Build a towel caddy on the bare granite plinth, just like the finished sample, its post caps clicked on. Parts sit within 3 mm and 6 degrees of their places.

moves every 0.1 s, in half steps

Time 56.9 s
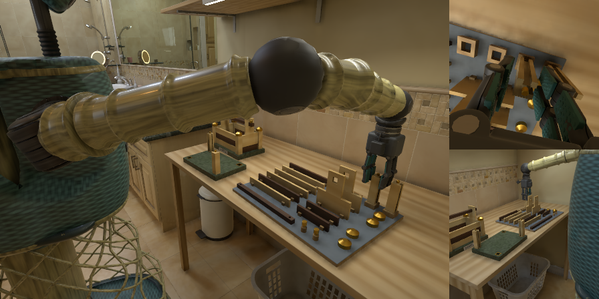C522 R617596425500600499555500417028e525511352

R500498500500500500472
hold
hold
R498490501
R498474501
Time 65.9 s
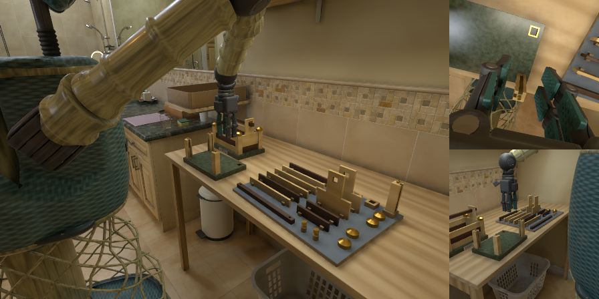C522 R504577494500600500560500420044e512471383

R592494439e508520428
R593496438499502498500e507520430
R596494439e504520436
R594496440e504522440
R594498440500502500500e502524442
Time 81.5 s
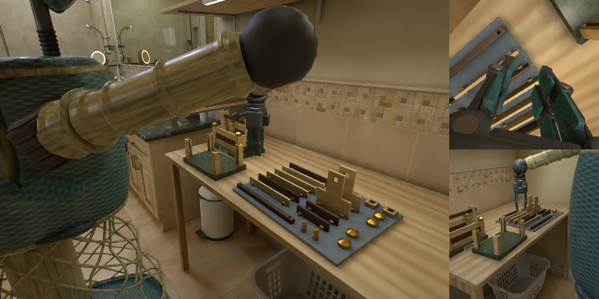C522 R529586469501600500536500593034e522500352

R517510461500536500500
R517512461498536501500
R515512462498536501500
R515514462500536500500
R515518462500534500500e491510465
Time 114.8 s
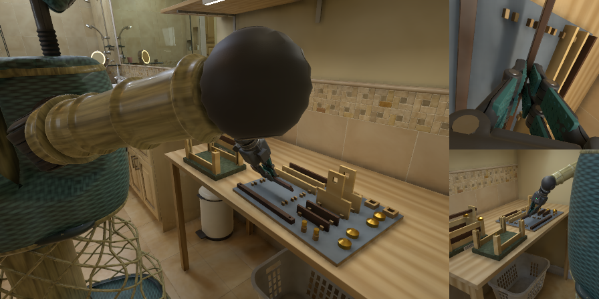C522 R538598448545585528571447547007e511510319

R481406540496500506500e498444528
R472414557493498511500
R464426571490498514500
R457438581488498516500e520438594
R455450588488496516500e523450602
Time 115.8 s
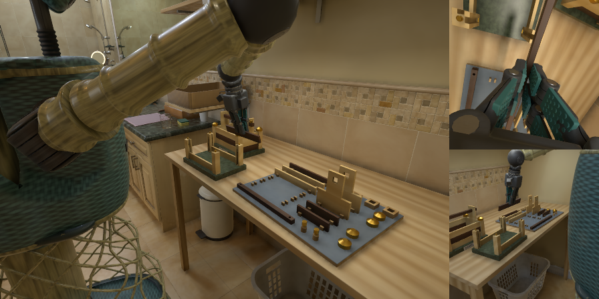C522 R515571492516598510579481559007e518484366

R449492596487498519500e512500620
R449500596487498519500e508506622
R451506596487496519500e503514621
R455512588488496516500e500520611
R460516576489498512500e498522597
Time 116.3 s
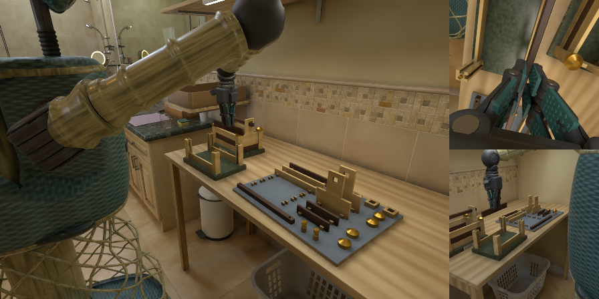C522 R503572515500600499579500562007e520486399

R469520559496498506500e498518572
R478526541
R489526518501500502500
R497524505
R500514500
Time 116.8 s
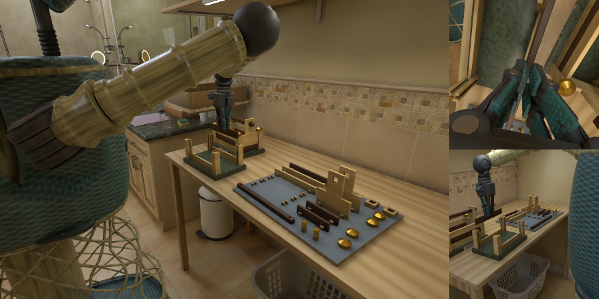C522 R498579524497600496578505562007e520490411

hold
hold
hold
hold
R500504500
R500510500
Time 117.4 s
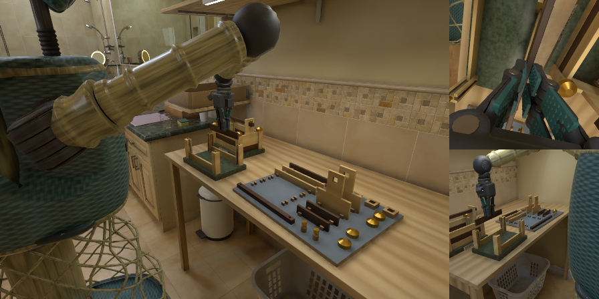C522 R498580524497600496578505562007e520490411

R500512500
R500512500
R500510500
R500510500e504510501
R500512500e504510501
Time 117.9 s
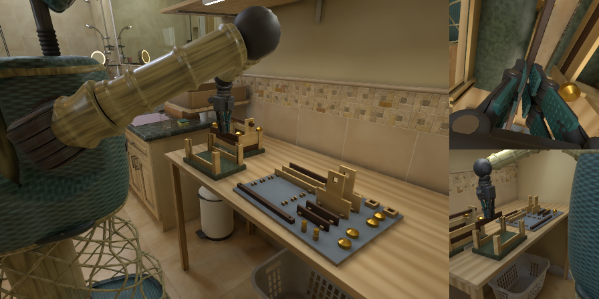C522 R498583524497600496578505562007e520492412

R500512500e503508501
R500510500e501506502
R500510500e501506504
R500512500e503504501
R500512500e503504501
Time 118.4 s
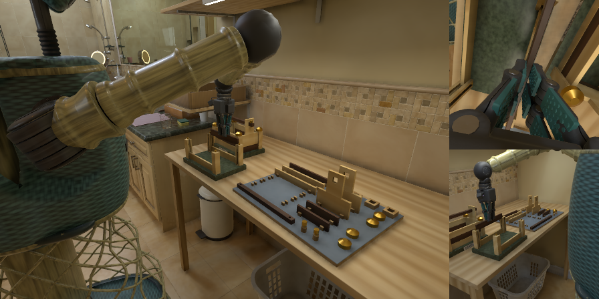C522 R498586524497600496578505562007e521493412

R498508501e501504502
Re500502500
hold
hold
R500516500
R500532500
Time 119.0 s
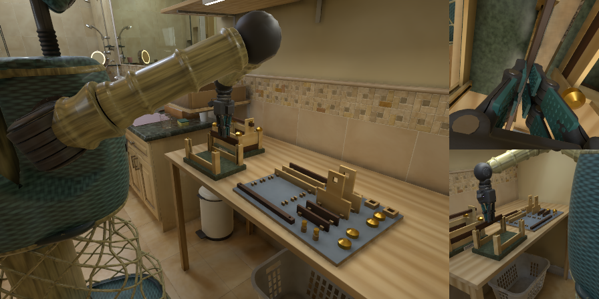C522 R498587524497600496578505562007e521494413

R500544500e507522508
R500546500e509526508
R500542500e506522506
R500532500e504514505
R498514501e503510503
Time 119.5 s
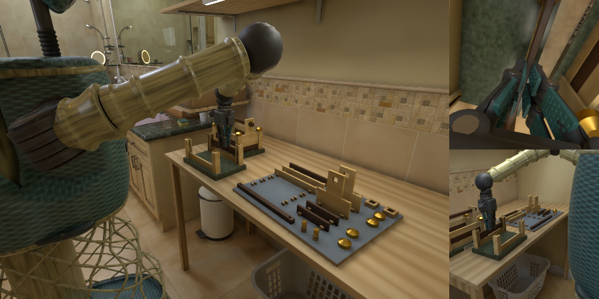C522 R498599524497600496578505562007e523500415

Re501502502
R500500500
R500500500
hold
R500504500
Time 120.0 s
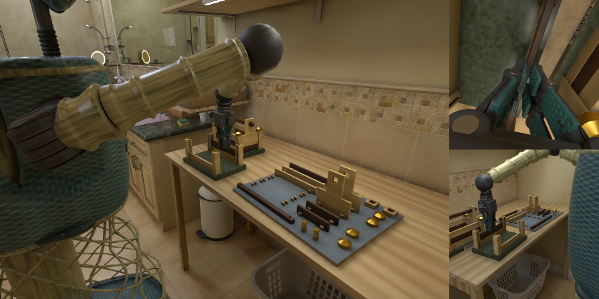C522 R498600524497600496578505562007e523500415

R500508500
R500508500
hold
hold
R500500500
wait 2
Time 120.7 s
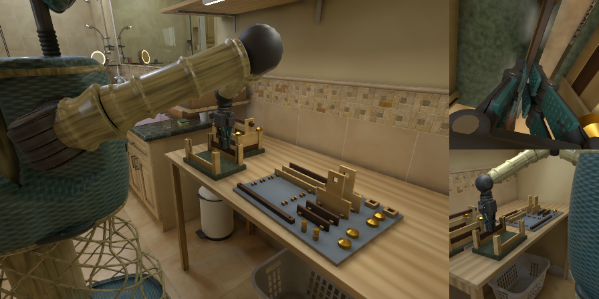C522 R498601524497600496578505562007e523500416

hold
R500500500500500500523
hold
hold
hold
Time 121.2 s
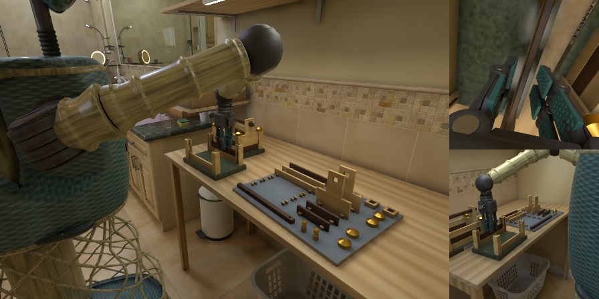C522 R498601524497600496578505562030e523501415

R498496501
R498484501
R500464500
R500438500e492470488
R500418500e490464482
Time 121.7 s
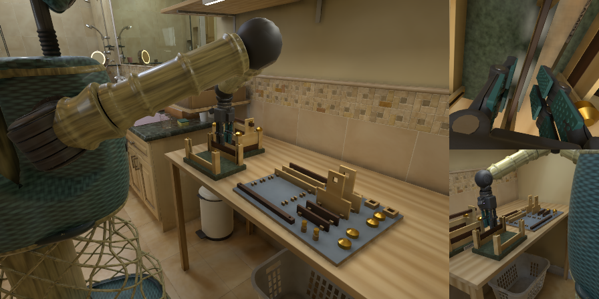C522 R498593524497600496578505562030e522496414

R499404498e487456479
R503400497e484454478
R518410490e489462472
R537430479500502500500e496476461
R566456464e504490448
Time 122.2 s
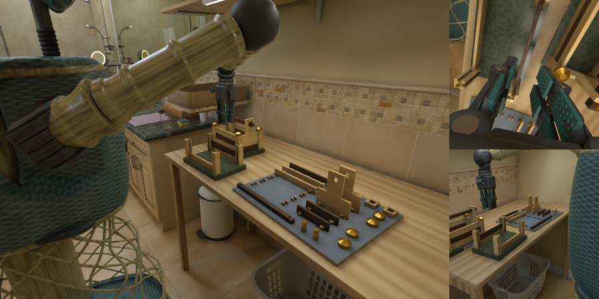C522 R502569522497600497579504562030e519486406

R583478452500502500500e512504439
R592498447501504497500e515514436
R594514446e516522440
R594524446500502500500e516526444
R592528447500504500500e513526450
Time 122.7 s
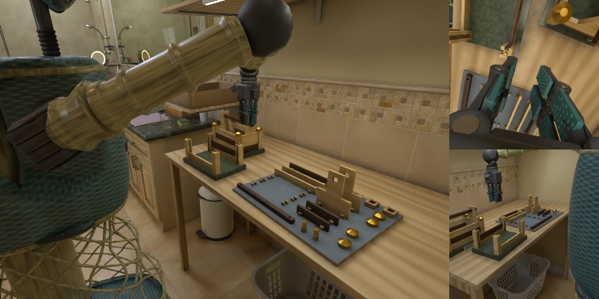C522 R527569508497600497580504560030e523490390

R590534448501504497500e512528454
R588538448e513530456
R589540450501502497500e512532460
R587544451501504497500e512534465
R587548451e510536467
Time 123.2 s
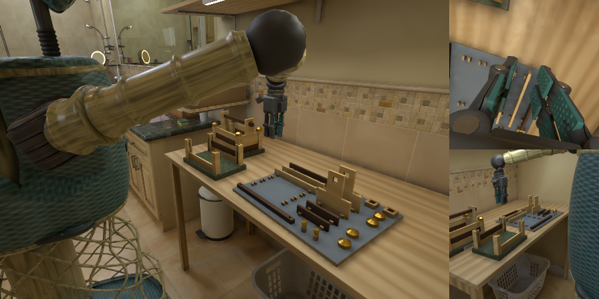C522 R551580493498600499582502557030e526499378

R583546452501502497500e510534472
R585550451501504497500e510538474
R582552455e510538480
R578556456499502498500e510538484
R569554461499502498500e508538487
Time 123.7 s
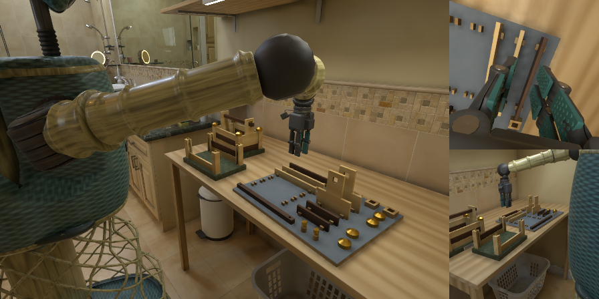C522 R574594480499600499583501555030e529510372

R553550470
R537542479
R518532490
R505524496
R500512500
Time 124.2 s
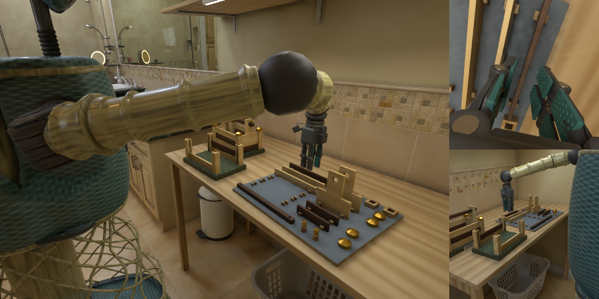C522 R582604475499600499584501555030e530516371

hold
hold
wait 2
R499510503
R499520503
R499530503e503516501
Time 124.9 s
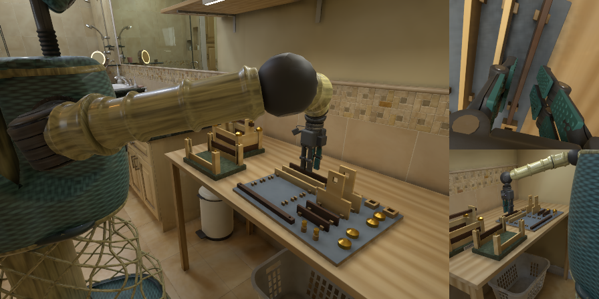C522 R582607475499600499584501555030e530517371

R501532502e504522501
R500528500
R500518500
R498510501
hold
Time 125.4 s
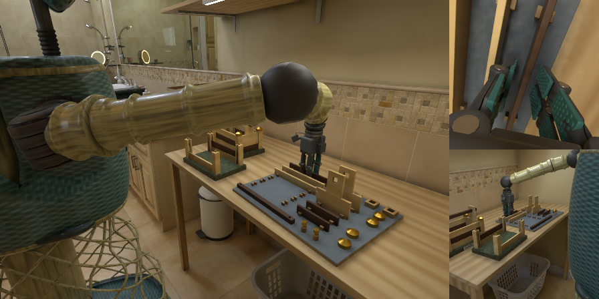C522 R582614475499600499584501555030e531520372

hold
R500498500500500500470
hold
hold
hold
hold
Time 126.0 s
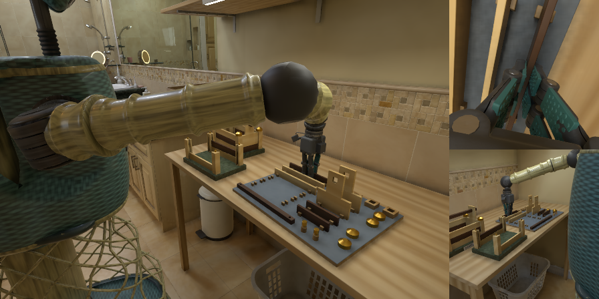C522 R582613475499600499584501555007e531520372

hold
R498498501
R498486501
R498468501
R494446502
R485432505e492470490
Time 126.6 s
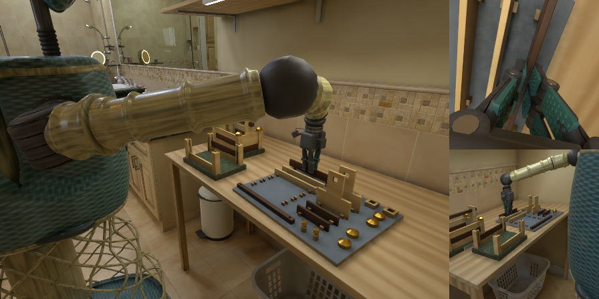C522 R582607475500600499584501555007e530516371

R463426510e489464487
R442424515500498500500e487456487
R425430520e486454490
R415442523500498500500e487458494
R407454526e489462497
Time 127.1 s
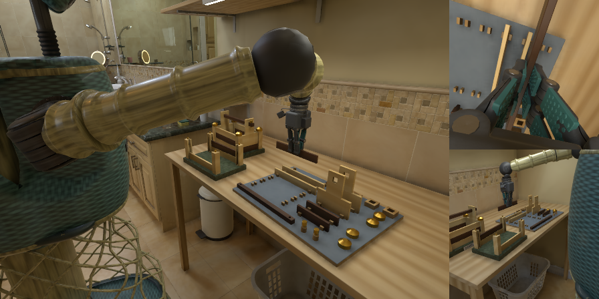C522 R566589480501600500583500556007e527505368

R405462524499498503500e490466501
R401466526e489468506
R400472528501498502500e490470509
R400476528501496502500e492472513
R399480526e493476517
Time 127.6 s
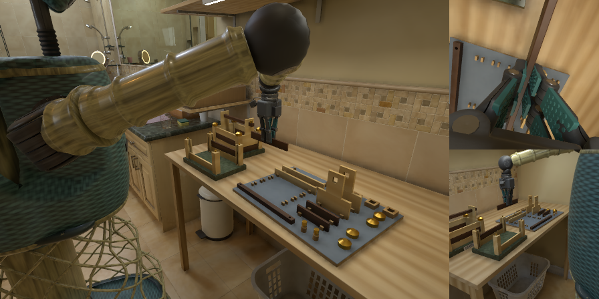C522 R540580487500600500582500558007e524496370

R399484526500498500500e492476521
R398486529500498500500e492474528
R398488529499496503500e492474534
R395490528e493476536
R395496528501498502500e492480540
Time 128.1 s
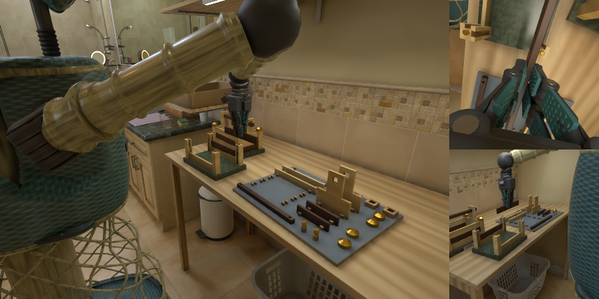C522 R512576494501600499580500560007e522489378

R397498527501498502500e491480545
R397500527500496500500e491480551
R398504529e491482556
R404512527501498502500e491486556
R411518525e491490557
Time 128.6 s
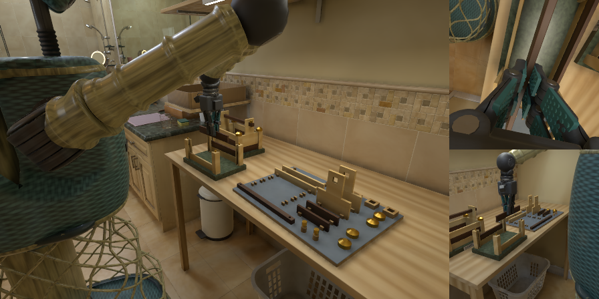C522 R485577502501600499579500562007e519483392

R428524519e495498550
R447530513e496506541
R473530507e500510527
R492524502e504512513
R498514501500498500500
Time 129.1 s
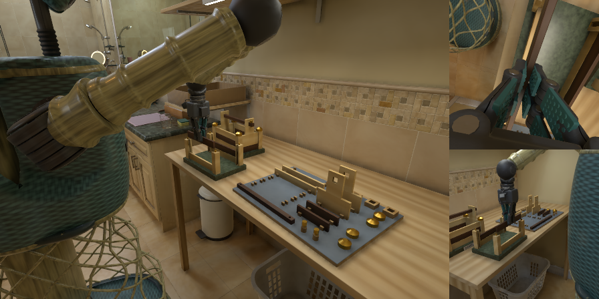C522 R473584505500600500579500562007e519484401

hold
R500500500500500500500
hold
hold
hold
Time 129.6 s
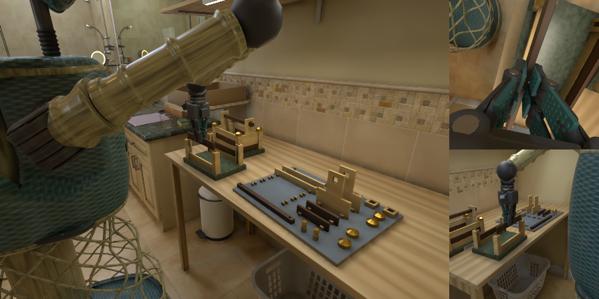C522 R473585505500600500578500562007e519485402

R498500501
R500506500
R500510500
R500510500
R500510500
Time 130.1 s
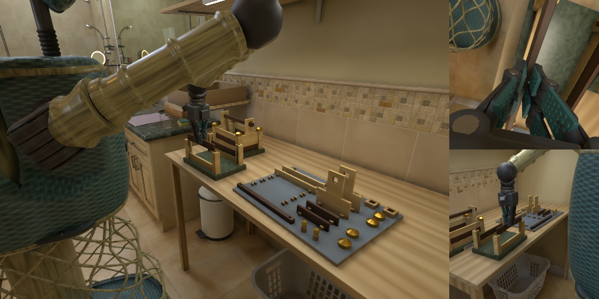C522 R473587505500600499578500562007e519485402

R500512500
hold
hold
R498500501
hold
hold
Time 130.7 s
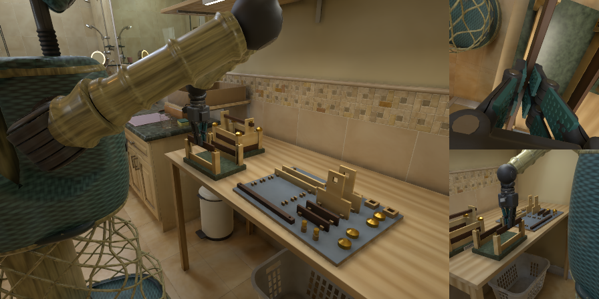C522 R473588505500600500578500562007e519486403

R500508500
R500520500
R500532500e508520510
R500538500e508524512
R500540500e506522513
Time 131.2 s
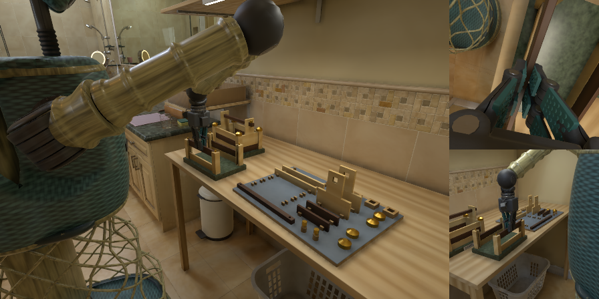C522 R473595505500600499578500562007e521489405

R500540500e506520513
R500536500e506518513
R500526500e504510507
R500514500e501504504
Re501504502
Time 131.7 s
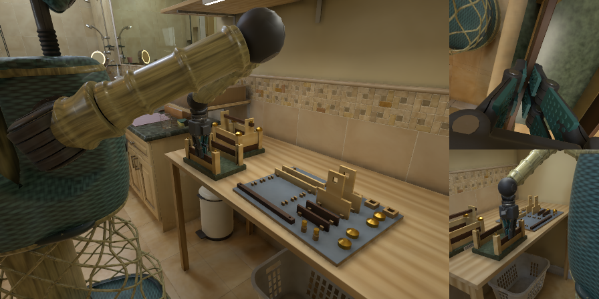C522 R473603505500600500578500562007e522493407

hold
hold
R498502501500500500523
hold
hold
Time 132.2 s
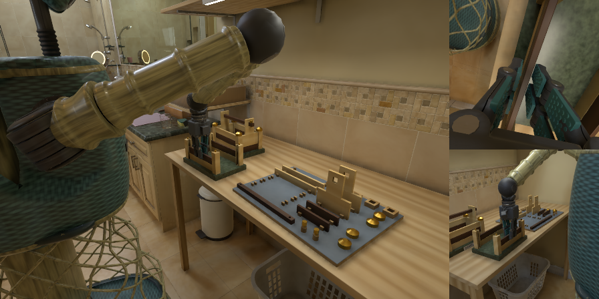C522 R473603505500600500578500562028e522493408

hold
R500494500
R500480500
R502464499
R504450499e493476479
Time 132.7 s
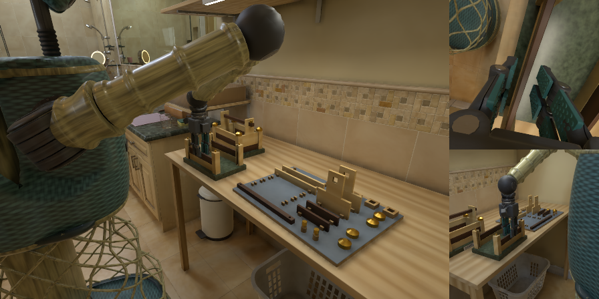C522 R473599505500600500578500562030e521491406

R515438493e494476468
R537434484e496476449
R559438475500502500500e499482431
R576454467e504494423
R588470461500502500500e506504422
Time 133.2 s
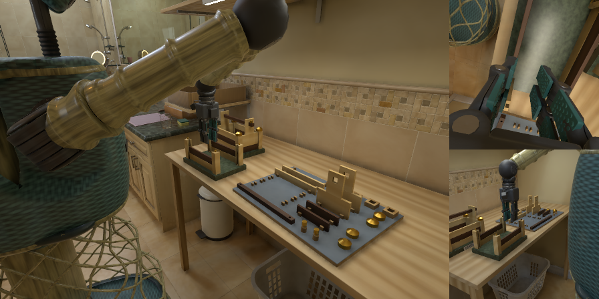C522 R483584501500600500579500562030e521486391

R594482459500504500500e507510424
R593492457e505516431
R593500457499502498500e505518437
R594506459497504499500e505522444
R596510458e504524448
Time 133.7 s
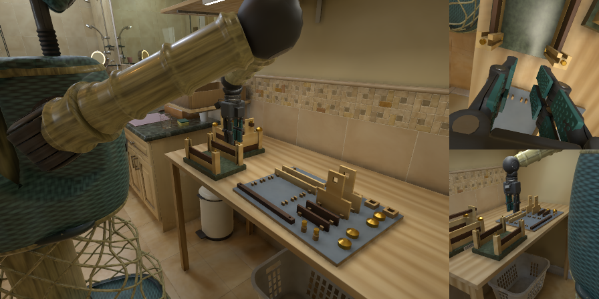C522 R511581488500600500581500559030e522491372

R594514459500502500500e503522451
R594518459499504498500e504524454
R594522459499504498500e504526461
R592524460e503526465
R590528460499502498500e505528469
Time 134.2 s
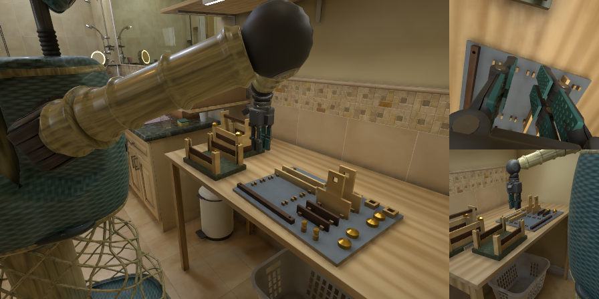C522 R537587476499600499582501557030e523498360

R590532460499504498500e506532473
R589536463e505530477
R581540465500502500500e505528484
R574542468e506530487
R557544475499502498500e508532491
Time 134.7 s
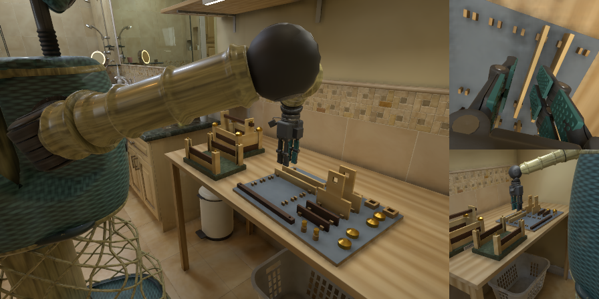C522 R560597466499600499583501555030e525507355

R537542484
R517536494
R504524499
R498510501
hold
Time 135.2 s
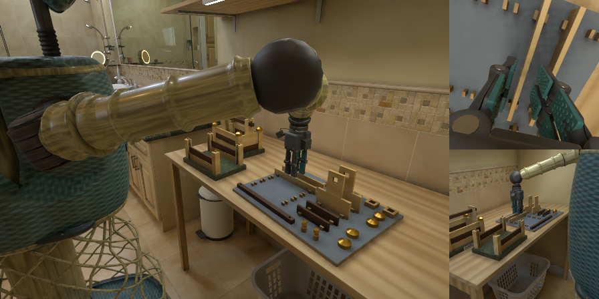C522 R565605463499600499584501555030e526511355

hold
R499500503
hold
hold
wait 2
R499510503
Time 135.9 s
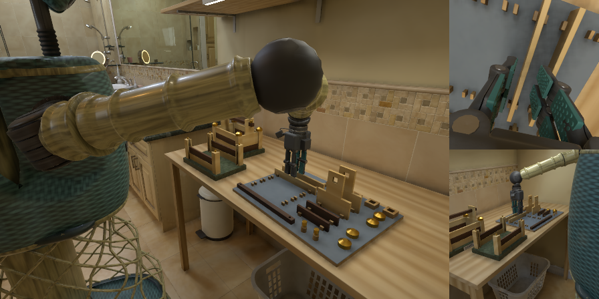C522 R565605463500600499584501555030e526511355

R499522503
R500530500
R500532500e504520501
R500528500
R500520500
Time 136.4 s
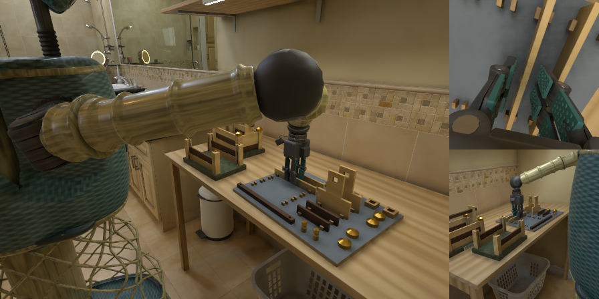C522 R565613463500600499584501555030e527515356

R500508500
hold
hold
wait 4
R500500500500500500470
hold
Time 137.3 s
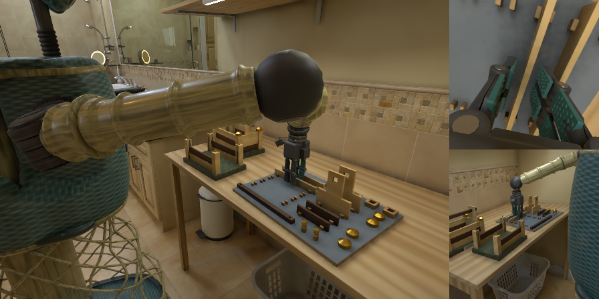C522 R565614463500600499584501555029e527515356

hold
hold
hold
hold
R498490501
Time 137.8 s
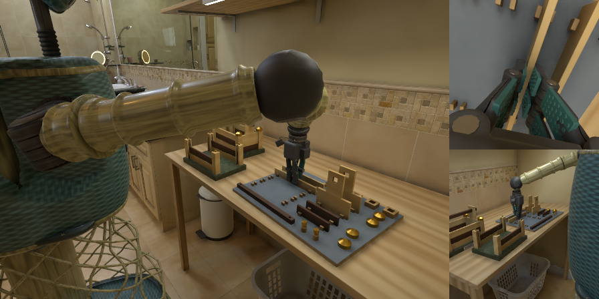C522 R565614463500600499584501555007e527515356

R498476501
R498456501
R495436504e492472494
R484422516e491466497
R469414529500498500500e490458509
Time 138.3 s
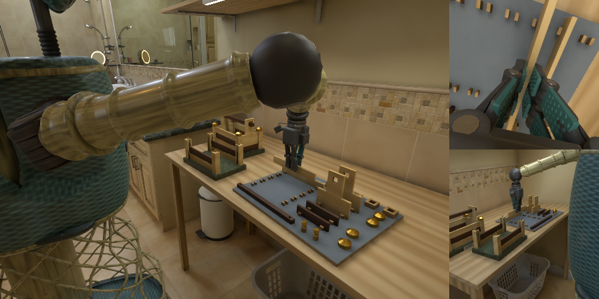C522 R562598465500600499584500555007e526509355

R453418543e492456520
R440428555500498500500e493460532
R432444562e496464541
R429454565498496501500e497466549
R424464569e498472553
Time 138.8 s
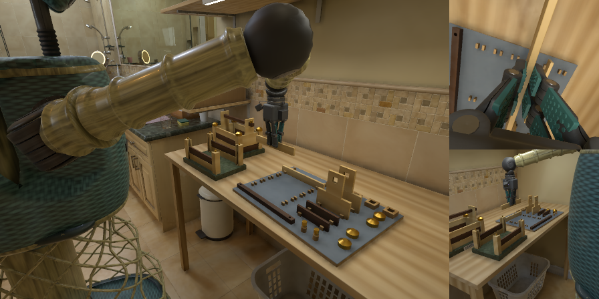C522 R545582481500600499582500557007e524498364

R422472571501496502500e498476558
R420478572e497476562
R418484573500496500500e498480566
R418490573e498484570
R419494575500496500500e494484573
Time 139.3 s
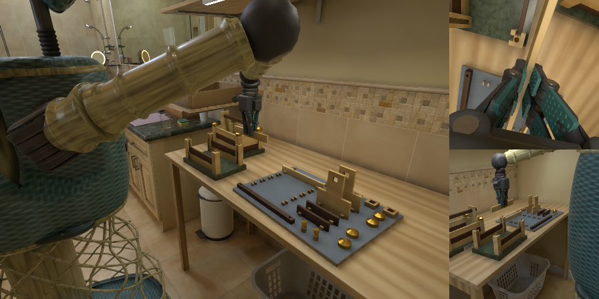C522 R524577501501600499580500560007e523492382

R420498572e493488576
R420502570501498502500e492490574
R424508569503496501500e491494575
R429512565e490498573
R438516556500498500500e492504566
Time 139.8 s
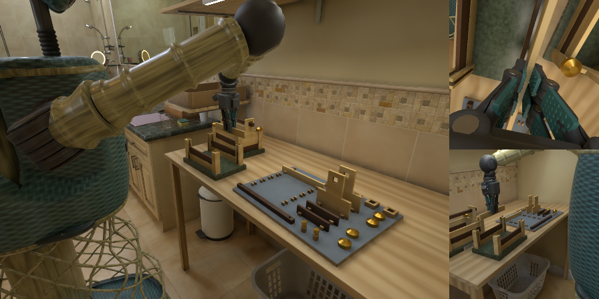C522 R505579518500600499579500562007e521489403

R453522543
R471526526
R489524510
R497518503
R500508500
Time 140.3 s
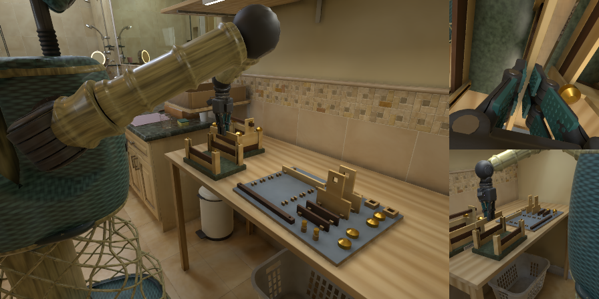C522 R498585525500600499578501562007e520491412

hold
hold
R500500500
R500504500
R498510501
R498512501
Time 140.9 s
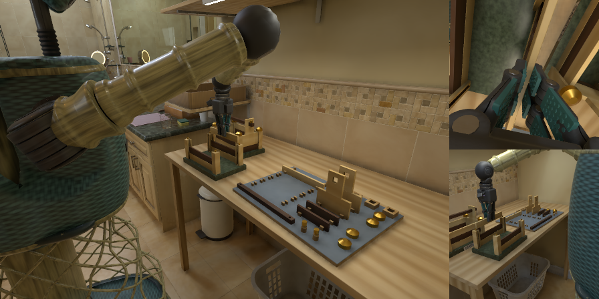C522 R498586525500600499578501562007e520491412

R500510500
R500510500
R500510500e506512498
R500506500
R500502500
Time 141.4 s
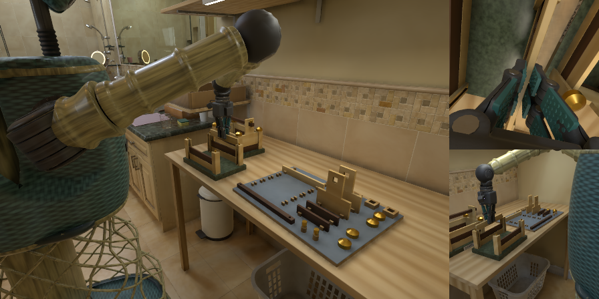C522 R498589524500600499578500562007e521493412

hold
hold
R500514500
R500530500
R500534500
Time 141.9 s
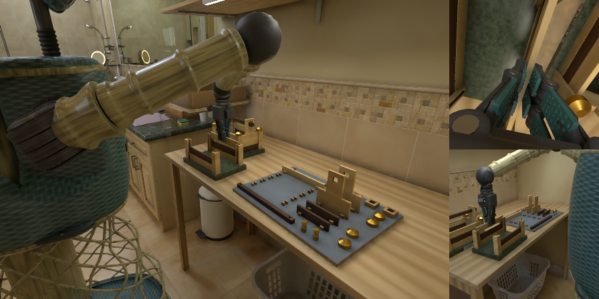C522 R498593525500600499578501562007e521494413

R500526500
R498514501
R498504501
hold
hold
R500500500500500500523
